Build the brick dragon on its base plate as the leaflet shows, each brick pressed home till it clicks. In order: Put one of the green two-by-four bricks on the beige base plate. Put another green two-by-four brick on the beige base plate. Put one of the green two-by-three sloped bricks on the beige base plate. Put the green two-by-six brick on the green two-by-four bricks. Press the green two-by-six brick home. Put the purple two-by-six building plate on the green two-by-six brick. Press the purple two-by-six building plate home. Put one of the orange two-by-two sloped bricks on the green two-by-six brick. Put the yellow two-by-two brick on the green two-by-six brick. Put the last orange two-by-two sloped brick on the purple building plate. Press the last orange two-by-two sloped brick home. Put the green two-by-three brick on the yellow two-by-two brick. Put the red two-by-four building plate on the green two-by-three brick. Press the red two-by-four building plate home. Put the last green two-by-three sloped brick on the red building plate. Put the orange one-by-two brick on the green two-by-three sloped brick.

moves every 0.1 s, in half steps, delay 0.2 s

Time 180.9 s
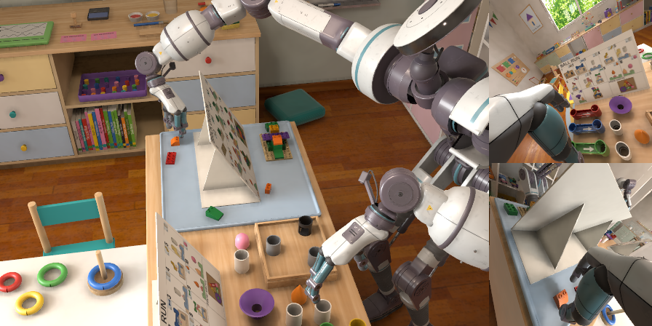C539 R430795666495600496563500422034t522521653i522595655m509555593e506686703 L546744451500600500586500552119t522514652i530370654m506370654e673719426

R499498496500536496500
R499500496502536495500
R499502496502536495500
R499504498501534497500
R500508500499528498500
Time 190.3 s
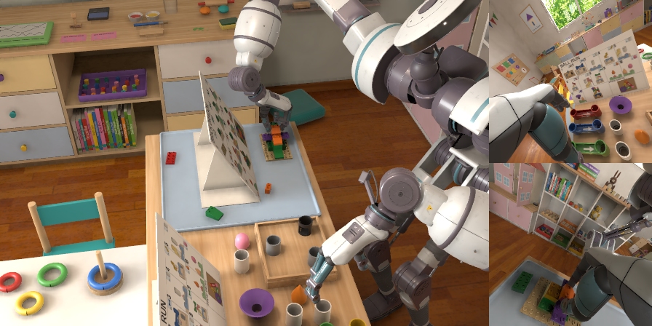C539 R522788658500600504600499509015t522531653i523577655m509555579e532652714 L546744451500600500586500552119t522514652i530370654m506370654e673719426

R501500502495498498500
R501500504490494497500
hold
R501502502
R500506500
R499506498
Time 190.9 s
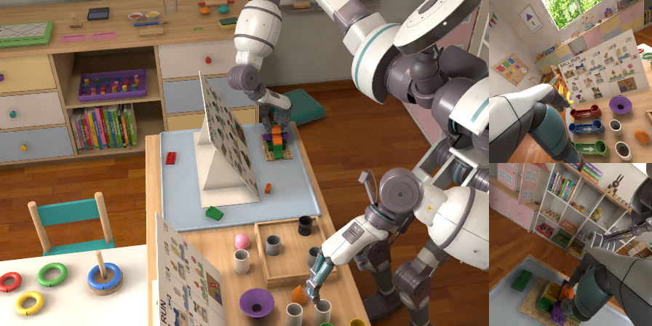C539 R522788658502600500599498512015t522531653i523577655m509555579e533653716 L546744451500600500586500552119t522514652i530370654m506370654e673719426

hold
hold
hold
R499504503496500500500
R499506503491500499500
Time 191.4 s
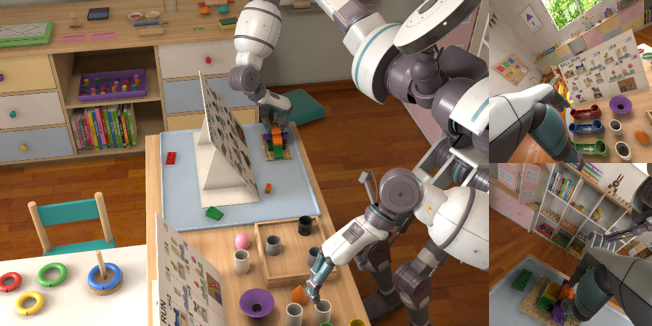C539 R522788658502600500599498512015t522531653i523577655m509555579e533654715 L546744451500600500586500552119t522514652i530370654m506370654e673719426

R498510501491500499500
R498514501
R498514501
R498510501
R498510501
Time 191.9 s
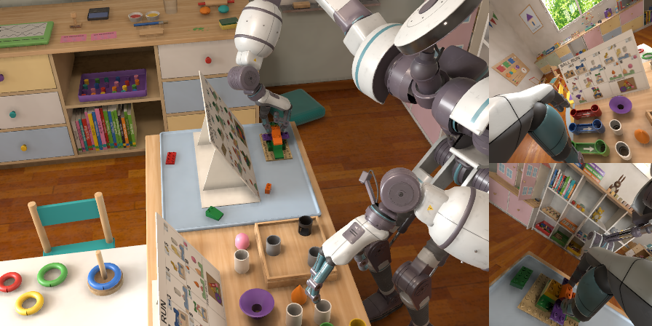C539 R522790658502600495599498512015t522531653i523577655m509555579e534655717 L546744451500600500586500552119t522514652i530370654m506370654e673719426

R498512501
R498516501
R498520501
hold
R498514501
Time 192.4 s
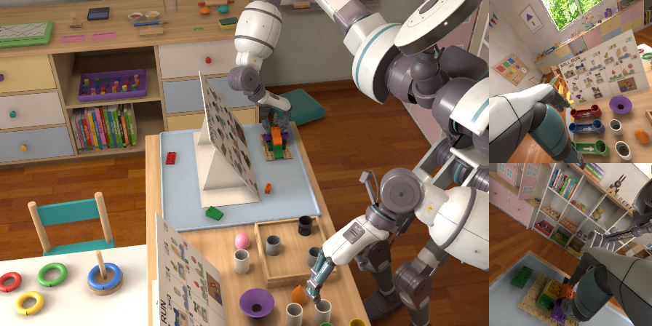C539 R522790658502600496599499512015t522531653i524577655m509555579e534656718 L546744451500600500586500552119t522514652i530370654m506370654e673719426

hold
hold
R498508501
R498502501
hold
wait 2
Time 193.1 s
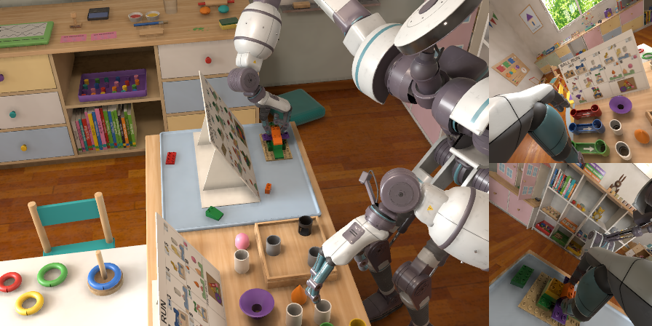C539 R522791658502600495599498512015t522531653i523577655m509555579e533656718 L546744451500600500586500552119t522514652i530370654m506370654e673719426

R500500500
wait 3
Rt501516496i502485495
Rt500507499i501494499
Rt500499500i500501500
hold
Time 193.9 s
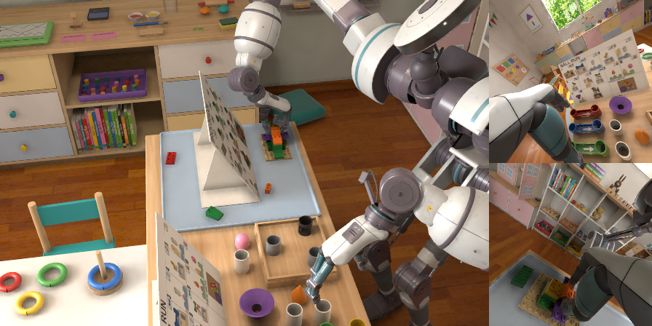C539 R522791658502600495599498512015t522531653i523577655m509555579e533656718 L546744451500600500586500552119t522514652i530370654m506370654e673719426

Rt500499500
Ri500501500
Rt501498500i500502500
Rt501494500i499507500m500499503
Rt500494500i498510500m500500507
Rt500497500i499507500m500499510
Rt500501500m500499509
Rt500503500m500500507
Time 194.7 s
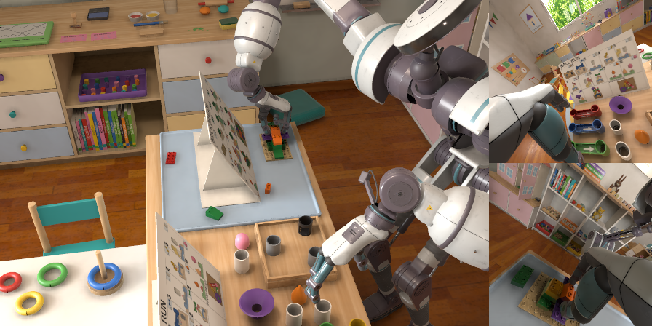C539 R522791658502600495599499512025t522524653i522585655m509555582e533656718 L546744451500600500586500552119t522514652i530370654m506370654e673719426

Rm500500503
Rt499502500m499501502
R500502500
R499498498511498502500m500500501
R500494494526498505500m500500501
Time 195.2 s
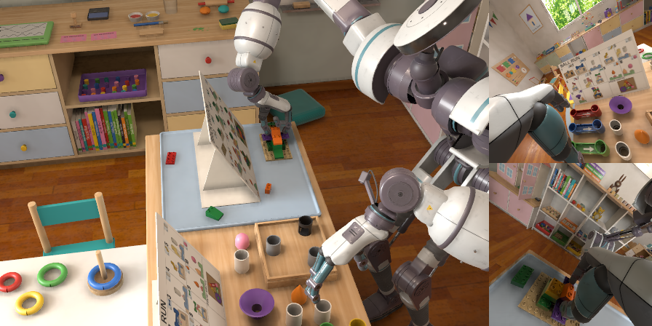C539 R522791658502600495599499512025t522527653i522589655m509554592e533656718 L546744451500600500586500552119t522514652i530370654m506370654e673719426

R498492490534498506500
R498492488534498506500
R499494492523498504500
hold
hold
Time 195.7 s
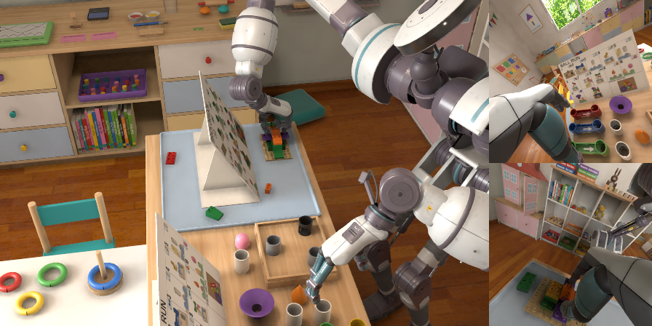C539 R522789657498598519599500514025t521527653i522589655m508554593e524653707 L546744451500600500585500552119t522514652i530370654m506370654e673719426

hold
Rt500501500i500498500
Rt500505500i500494500
hold
R500502500t500505500i501493500
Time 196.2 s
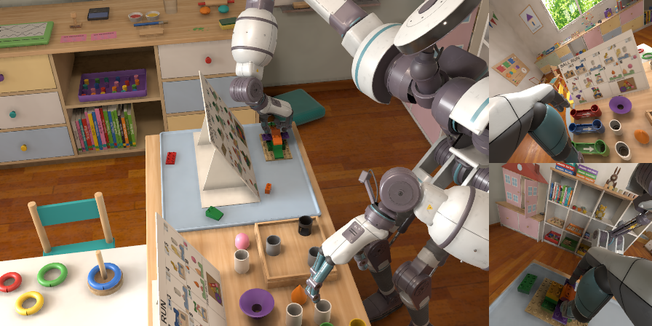C539 R522789657497598521599500514024t521527653i522588655m508554593e523653705 L546744451500600500586500552119t522514652i530370654m506370654e673719426

Rt500504500i501493500
Rt500504500i501494500
Rt501504499i501495499
Rt501511497i502489496m500500497
Rt502517495i503483494m500499496
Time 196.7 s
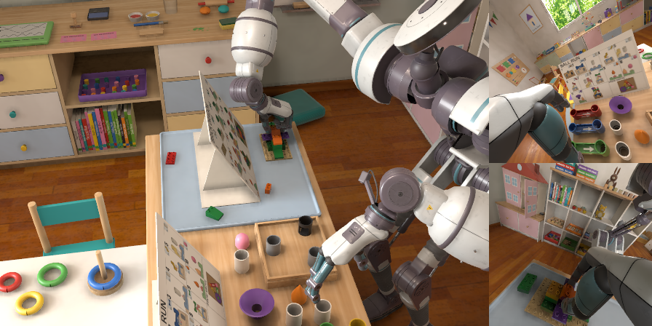C539 R522789657497598520599500514015t521532654i523581656m508554593e522653705 L546744451500600500586500552119t522514652i530370654m506370654e673719426

Rt501518495
Ri502483495m500500496
Rm500500496
Rt502517496m500500496
Rm500500496
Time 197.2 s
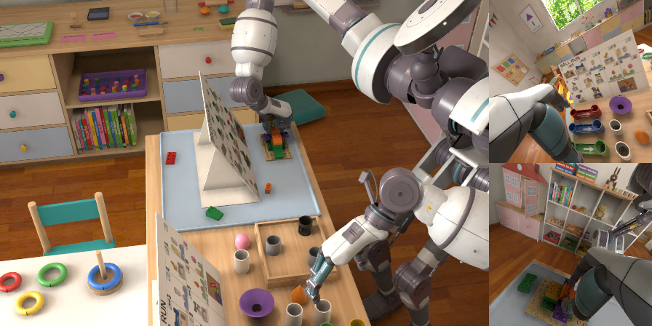C539 R522790657497598520599500514013t521533653i524580655m508554587e522653705 L546744451500600500586500552119t522514652i530370654m506370654e673719426

R500498504491500499500
R499498509480500499500m500500496
R500500511475502497500
R502502510475502497500m500501497
R498502507478500498500
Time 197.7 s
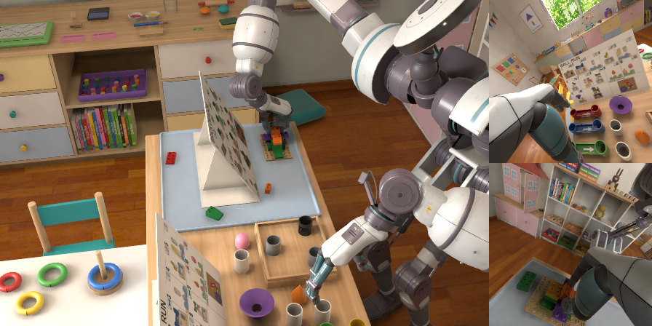C539 R521789658498599512599500513013t521533653i523580655m509554582e526653709 L546744451500600500586500552119t522514652i530370654m506370654e673719426

R498500505482500498500
hold
hold
hold
R500502500
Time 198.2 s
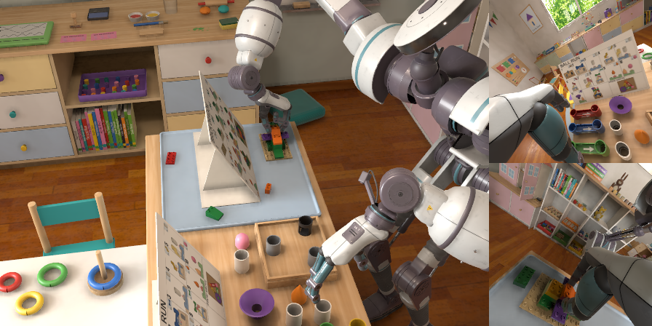C539 R522790658500600496599500512014t521533653i523580655m509555580e535655718 L546744451500600500585500552119t522514652i530370654m506370654e673719426

R500504500
R500506500
R498506501
R498506501
R499506498
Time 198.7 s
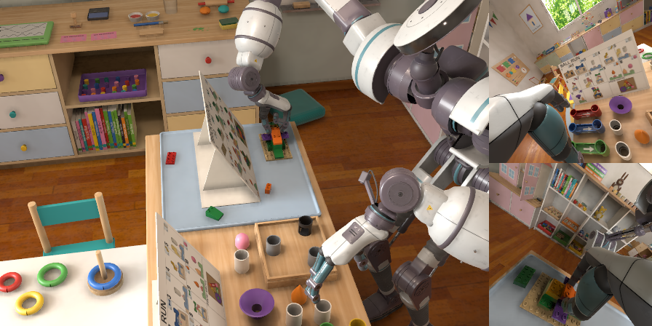C539 R522791659500600497599500513014t521533653i523579655m509555580e534656718 L546744451500600500586500552119t522514652i530370654m506370654e673719426

R499510498
R500512500
R498512501
hold
hold
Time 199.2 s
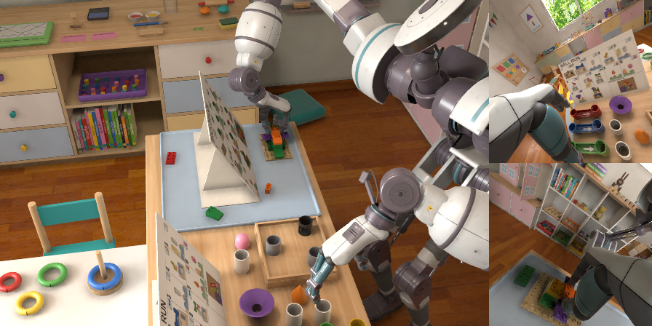C539 R522791659500600497599500513014t521533653i523579654m509555580e534657718 L546744451500600500586500552119t522514652i530370654m506370654e673719426

R500508500t501509498i501491498
R500506500t500501500i500499500
Rt500499500i500501500
R500504500
R500502500t500499500i500501500
R499498498i500502500
R499486498t500496500i499506500m500500501
R500474500t501495500i499507500m500499506
R500470500t500497500i499505500m500500507
R502474499t501500500m500500508
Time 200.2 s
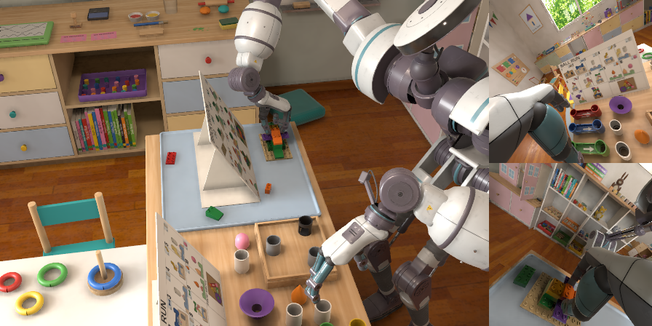C539 R521790658500600497599500512019t521530653i523583655m509555580e534656718 L546744451500600500586500552119t522514652i530370654m506370654e673719426

R500484500t500501500m500500503
R501494502t500501500m500500503
Rm500500503
hold
Rt500502500i500499500m500500504
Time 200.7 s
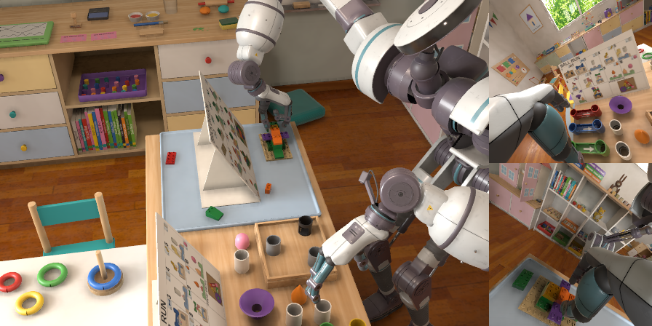C539 R522785658500600497599501512023t521528653i522588655m509554588e537652718 L546744451500600500586500552119t522514652i530370654m506370654e673719426

R499500498502500499500t500505500i501495500
R497500499t500508500i501492500
Rt500510500i501490500
Rt500501500i500498500
R499500498503500501500t500504499i500496499m500500499
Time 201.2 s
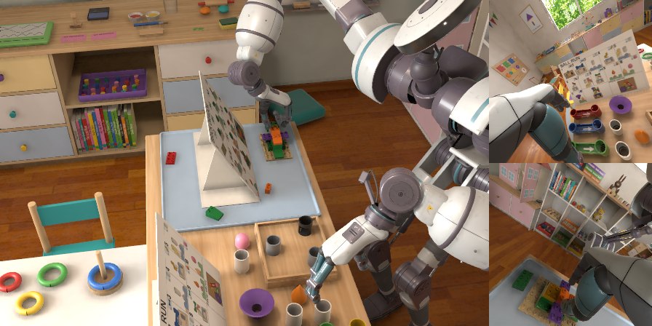C539 R521785658500600498599500512017t521532653i523584655m509554593e537652717 L546744451500600500585500552119t522514652i530370654m506370654e673719426

Rt500499500i500499500m500501500
Rt500503500i500497500m499500500
R499502498t500503501i500498501m500500501
R499502498502500499500t500504500i501496500
Rt500503499m500500499
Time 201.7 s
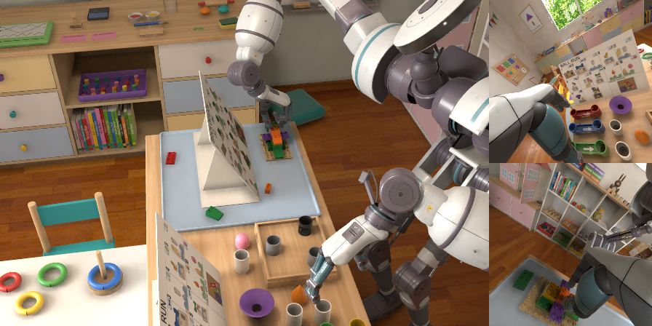C539 R521785658500600499599500513009t522537653i523578655m508555593e536652717 L546744451500600500586500552119t522514652i530370654m506370654e673719426

Rt501510497i502490497m500500497
Rt500501500i500499500m500500499
R500506500t500505499i500495499m500500499
R500514500t500509497i501492497m500500496
R498518501t499497501i499503501m500500501
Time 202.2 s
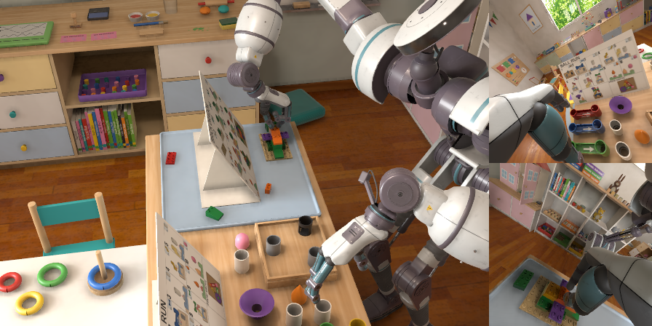C539 R521785658500600500599500513000t522545652i525570653m508554591e535652716 L546744451500600500586500552119t522514652i530370654m506370654e673719426

R498518501
R497520499501500502500i498510503
R498526501i498511504
R498526501i498513504m500500501
R496524501i497516505
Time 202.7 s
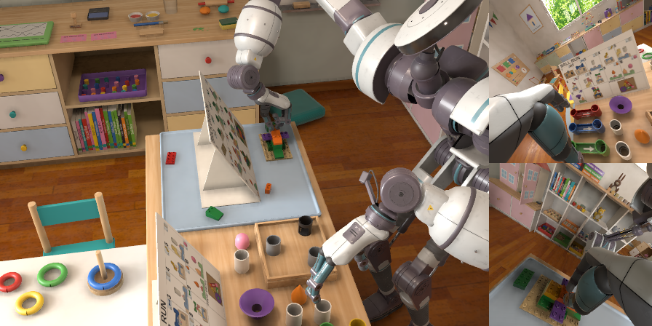C539 R521787658500600500599500512000t521542653i525566652m508554592e534654716 L546744451500600500585500552119t522514652i530370654m506370654e673719426

R496518501i497518505
R496510501i497520505
R499504503i497521505
R503498501i497521504
R504498500i497517503
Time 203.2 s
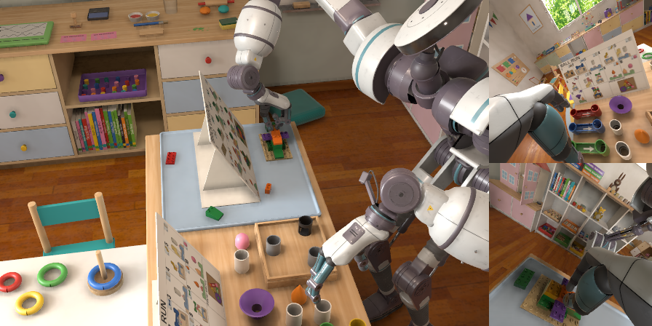C539 R521787658500600501599500513000t521542653i525568653m508554593e533654716 L546744451500600500585500552119t522514652i530370654m506370654e673719426

hold
Ri499503500
Ri500499500
R500500500t500499500i500498499
R500488500500506500500t500496500i500499499
R499474503500512500500t500492500i500501498
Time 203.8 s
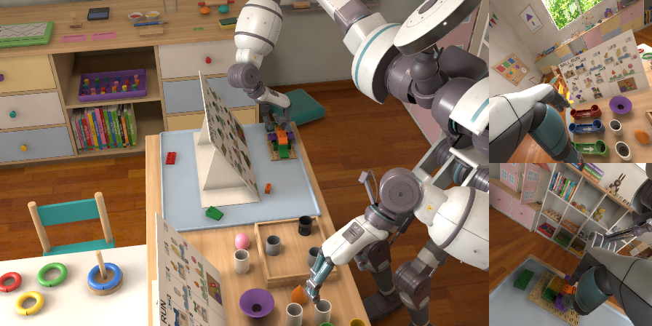C539 R521786658500600500599500512009t521541653i522586657m508554593e535653716 L546744451500600500586500552119t522514652i530370654m506370654e673719426

R498468507500520500500t500490500i500503498
R500472511500528500500t501490500i500503499
R498482516500534500500
R496490519500536500500t500497500
R496500519500536500500
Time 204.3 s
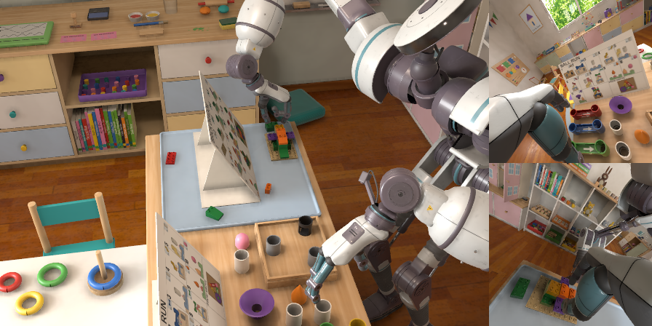C539 R521780659500600501600500495021t521530653i522587655m509554593e540648717 L546744451500600500586500552119t522514652i530370654m506370654e673719426

R497506520500536500500
R495510521498536501500
R495512521498536501500
R498512522500536500500
R497512525500536500500
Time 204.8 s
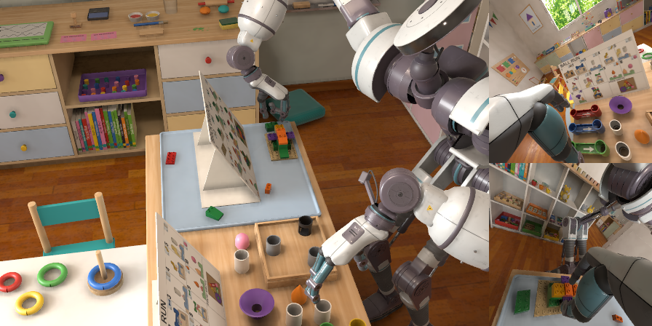C539 R520781665500600500593500463023t521528653i523587655m509554593e548644720 L546744451500600500586500552119t522514652i530370654m506370654e673719426

R496510527500536500500
R494508530498534501500
R495504538498534501500
R492502546500536500500
R493504550500536500500
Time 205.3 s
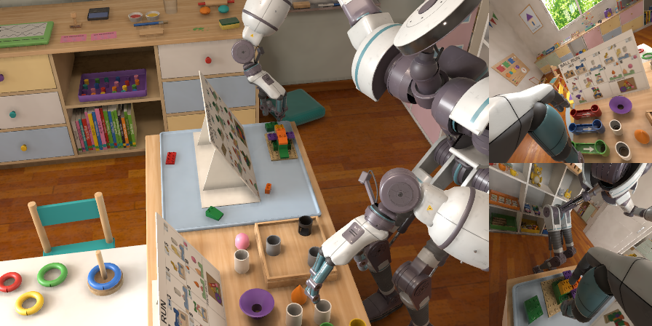C539 R518783672500600500576500435023t521528653i523587655m509554593e554643723 L546744451500600500586500552119t522514652i530370654m506370654e673719426

R495508547500536500500
R495516536500536500500
R497526525500536500500
R498538516501534502500
R499542513501532502500
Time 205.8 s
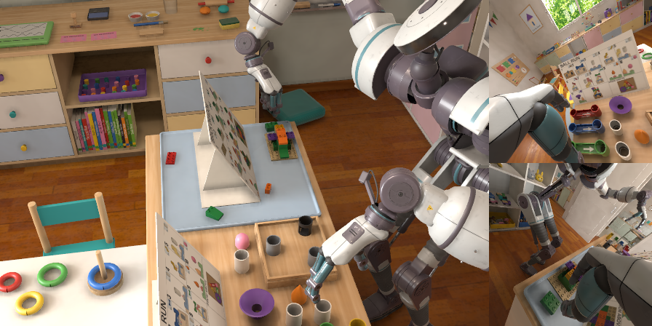C539 R517786683501600500550500413023t521528653i523587655m509554593e562642726 L546744451500600500586500552119t522514652i530370654m506370654e673719426

R500540506500528500500
R499536503500520500500
R500524500501512502500
R500510500
hold
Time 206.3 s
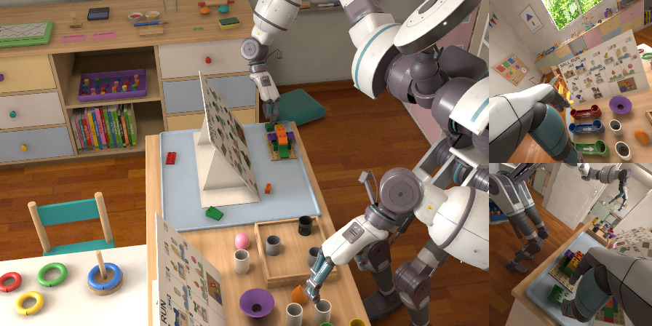C539 R517796685501600500527500404023t521528653i523587655m508554593e562647729 L546744451500600500586500552119t522514652i530370654m506370654e673719426

R500500500500500500500
hold
hold
R502514499
R504526499
R502532499
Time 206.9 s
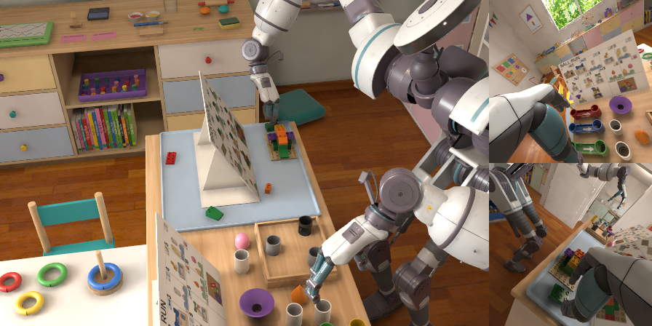C539 R517797685500600500526500403023t521528653i523587655m509554593e562648730 L546744451500600500586500552119t522514652i530370654m506370654e673719426

R500528500
R500520500
R502510499
hold
R500500500
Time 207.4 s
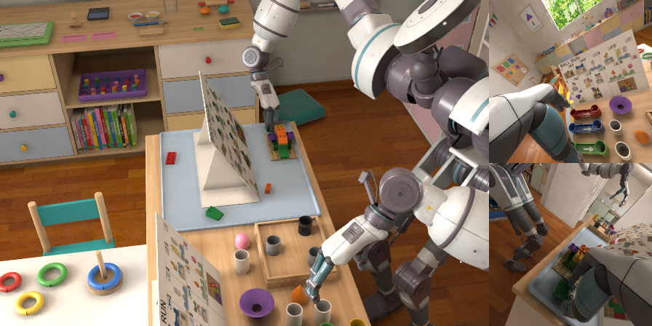C539 R517804685500600500526500403023t521528653i523587655m509554593e558653731 L546744451500600500586500552119t522514652i530370654m506370654e673719426

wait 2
Rt500503500i500498500
Rt500506500i500495500
Ri500495500
Rt500505500i501494500
Rt500504500i501494500
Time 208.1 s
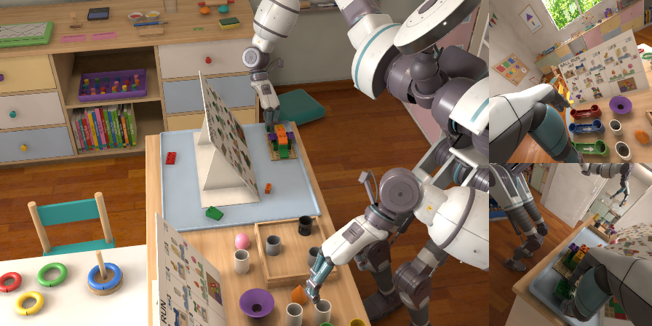C539 R517804685500600500526500403019t521531653i523586655m509554593e558653731 L546744451500600500586500552119t522514652i530370654m506370654e673719426

Rt500505499i501494499m500500499
Rt501511497i502488497m500499496
Rt502517495i503483495
Ri502484495m500500496
Rt502519495i502482494m500500496
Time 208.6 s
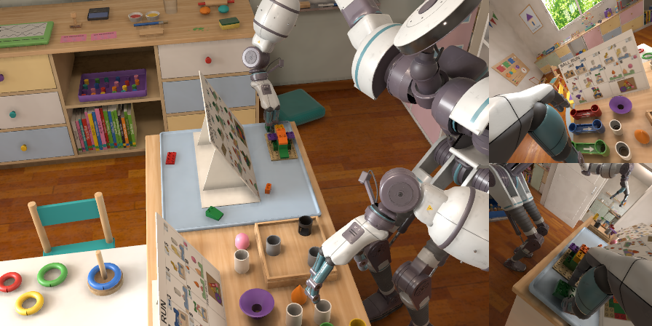C539 R517804685500600500526500403014t521534653i523581655m509554592e558653731 L546744451500600500586500552119t522514652i530370654m506370654e673719426

Rm500500496
Ri503482495m500500496
hold
R500498500t502518495m500500496
R500492500498494501500
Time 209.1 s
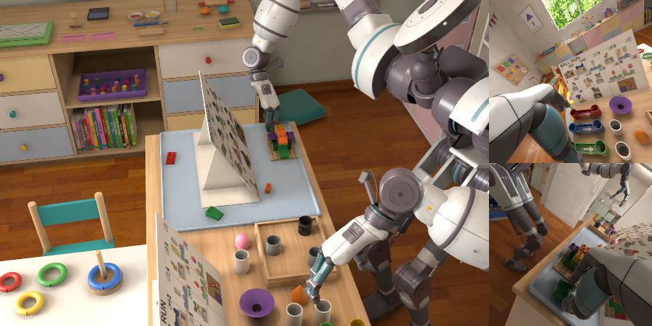C539 R517804685500600500526500403012t521535653i523581655m509554585e558653731 L546744451500600500586500552119t522514652i530370654m506370654e673719426

R500484500500488500500i502482495m500500496e506496500
R501472497500480500500e504488494
R502464495500472500500m500501498
R502460493500466500500
R503460490501464497500
